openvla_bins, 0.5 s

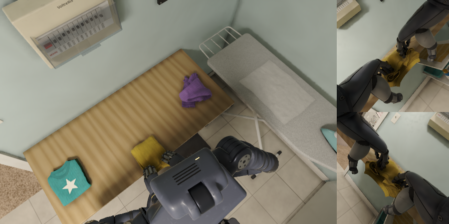R 3 279 1254, -37 8 92, -77 -58 -26, 70, tips 15 4 124, 21 90 125, 4 89 125, -12 89 122, -28 91 109. L -81 341 1228, -20 -5 98, 25 96 10, 71, tips 15 -4 124, 21 -90 125, 4 -90 126, -12 -90 121, -27 -90 109. Base. Camera 1266, 0 -38 -92

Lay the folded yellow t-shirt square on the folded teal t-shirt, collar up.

127 127 129 132 125 129 157 128 132 128 128 125 128 127 124 129 129 125 128 128 124 129 128 127 129 133 126 129 156 128 123 129 128 131 128 128 131 128 128 133 129 128 132 128 128 128 128
